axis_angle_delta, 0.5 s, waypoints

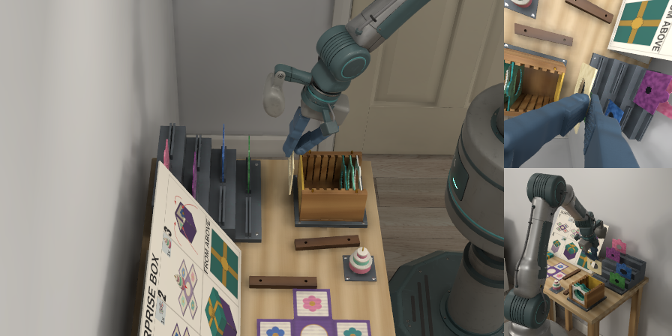R 554 197 996, 31 3 -95, 95 6 31, 1. Camera 576 1346 2122, 3 -69 -72, -100 -7 2

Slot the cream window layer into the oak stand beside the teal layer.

position: -9.7 -4.0 0.3; rotation: -0.50 0.86 0.05 1.2; gripper: 0.0
